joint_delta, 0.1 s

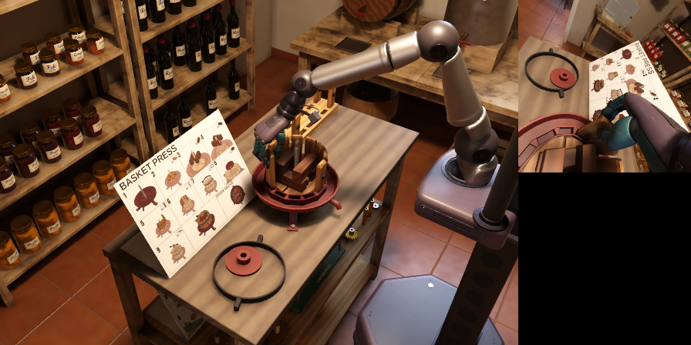R joints -34 30 -8 87 39 39 -61, 527 337 189, 0 -2 -100, 44 90 -2, 9, tips 15 36 123, 23 61 124, 6 60 125, -10 42 56, -22 42 51. Torso joints 696. Base. Camera -141 1279 1119, 46 -61 -65, -80 -60 0

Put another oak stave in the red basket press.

R506510507498500498482491t501513495i499495499m500492496r500501499l501499501 B500500500
